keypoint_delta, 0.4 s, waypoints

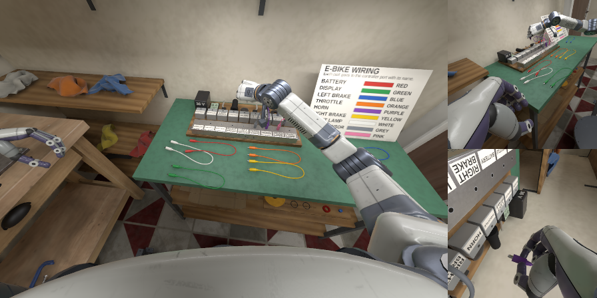R 108 390 612, 22 54 82, -97 0 26, 1, tips 17 34 106, 19 55 108, 7 45 63, -11 43 56, -22 42 51. L -495 355 241, 50 84 -22, -61 15 -78, 24, tips 15 -28 124, 21 -66 125, 4 -66 125, -12 -67 122, -27 -69 109. Base. Camera 538, 0 79 61, 100 0 0

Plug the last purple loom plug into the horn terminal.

R500561505498491507506491504t502516491i503484490m500500500r501499501l501499501 L501499499502501505496502498t500500500i500500499m500501500r500500500l500500500 B500500500
